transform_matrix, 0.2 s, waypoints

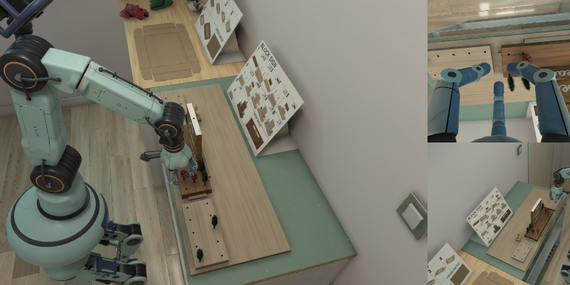R 328 -89 172, 5 1 -100, 57 82 4, 30, tips 0 -23 146, 20 11 147, -20 12 147. Base. Camera 257 -720 1033, 18 64 -74, 97 -25 2
matrix: -0.819 0.572 0.045 0.328 0.573 0.819 0.013 -0.089 -0.030 0.037 -0.999 0.172; gripper: 0.030; thumb: 0.000 -0.023 0.146; index: 0.020 0.011 0.147; middle: -0.020 0.012 0.147
base: 0.000 0.000 0.000

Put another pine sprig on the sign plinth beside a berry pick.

matrix: -0.839 0.544 0.028 0.334 0.544 0.839 0.001 -0.155 -0.023 0.016 -1.000 0.175; gripper: 0.031; thumb: 0.000 -0.024 0.147; index: 0.020 0.011 0.146; middle: -0.020 0.012 0.146
